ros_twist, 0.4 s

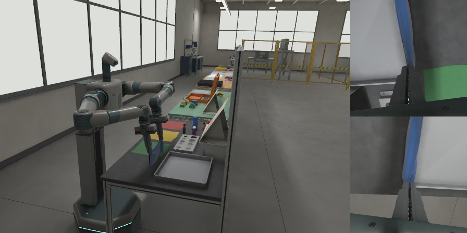R 531 -388 176, 17 -1 -98, 98 -4 17, 3. L 542 -170 177, 18 -1 -98, -98 5 -18, 3. Base. Camera 990 -1729 832, -21 93 -29, 97 23 3

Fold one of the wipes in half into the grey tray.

right_twist: {linear: {x: 0.197, y: 0.011, z: -0.006}, angular: {x: 0.00, y: -0.26, z: 0.00}}
right_gripper: {position: 0.000}
left_twist: {linear: {x: 0.193, y: 0.009, z: -0.005}, angular: {x: -0.01, y: -0.26, z: 0.00}}
left_gripper: {position: 0.002}
cmd_vel: {linear: {x: 0.000, y: 0.000}, angular: {z: 0.000}}
